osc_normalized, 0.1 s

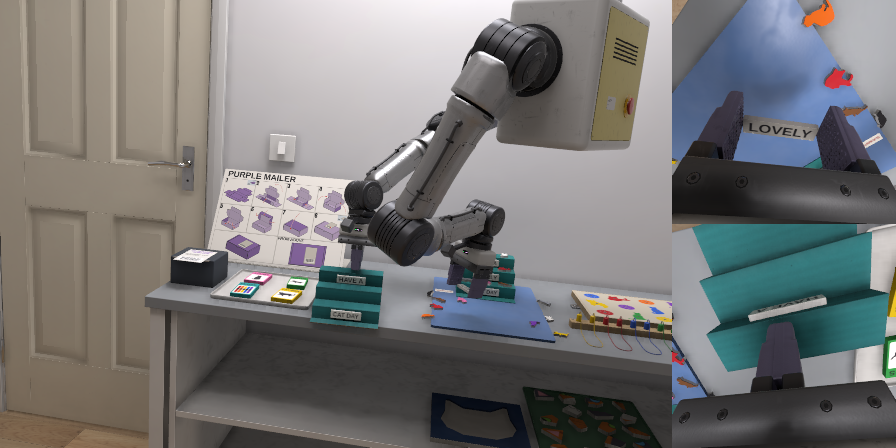R 427 115 868, -10 18 -98, 87 50 0, 0. L 196 -18 846, 14 5 -99, 92 -37 11, 70. Base. Camera -445 1270 1250, 62 -76 -19, -76 -64 7

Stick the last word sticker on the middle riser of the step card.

[0.000, 0.000, 0.000, 0.000, 0.000, 0.000, 0.98, 0.050, 0.144, 0.005, 0.026, -0.116, -0.222, -0.46, 0.000, 0.000, 0.000]
